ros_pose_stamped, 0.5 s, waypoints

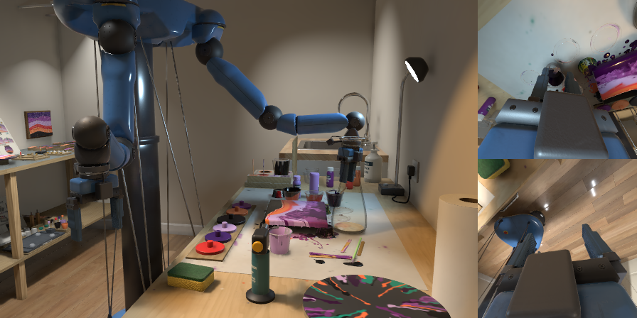R 364 -496 133, 0 0 -100, 1 -100 0, 94. L 590 433 120, -9 -2 -100, -23 -97 4, 34. Base. Camera 1137 -967 426, -60 78 -15, 79 61 -1
right_pose: {position: {x: 0.3645, y: -0.4959, z: 0.1329}, orientation: {x: 1.000, y: 0.003, z: 0.001, w: 0.001}}
right_gripper: {position: 0.0940}
left_pose: {position: {x: 0.5904, y: 0.4334, z: 0.1199}, orientation: {x: 0.992, y: -0.117, z: -0.043, w: 0.015}}
left_gripper: {position: 0.0343}
base: {forward: 0.0000, left: 0.0000, turn_left: 0.000}

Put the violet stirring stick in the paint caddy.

right_pose: {position: {x: 0.3632, y: -0.4985, z: 0.1318}, orientation: {x: 1.000, y: 0.003, z: 0.001, w: -0.001}}
left_pose: {position: {x: 0.5875, y: 0.4331, z: 0.1121}, orientation: {x: 0.990, y: -0.131, z: -0.038, w: 0.034}}
left_gripper: {position: 0.0223}
base: {forward: 0.0000, left: -0.0001, turn_left: -0.001}
